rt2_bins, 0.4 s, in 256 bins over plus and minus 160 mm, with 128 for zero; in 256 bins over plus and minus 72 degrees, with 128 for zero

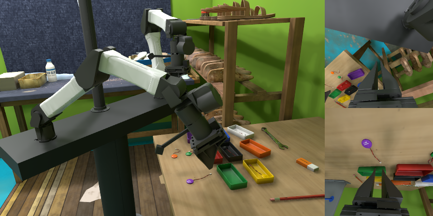R 594 -53 39, 42 36 -83, -66 75 -1, 18. L 203 218 165, 0 0 -100, -33 94 0, 8. Camera 946 -594 449, -66 67 -34, 73 68 -5

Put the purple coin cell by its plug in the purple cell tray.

0 132 130 129 129 126 128 197 128 128 128 128 128 128 226
